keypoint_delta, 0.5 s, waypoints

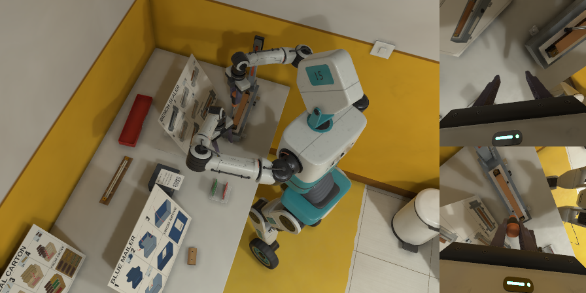R 134 1557 1154, 0 100 0, 54 0 -84, 29. L 88 1711 990, 18 98 -4, 76 -11 64, 72. Base. Camera 1788, 3 87 50, 100 -4 0

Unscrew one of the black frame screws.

R500499500537500478465500524 L500500500 B500500500
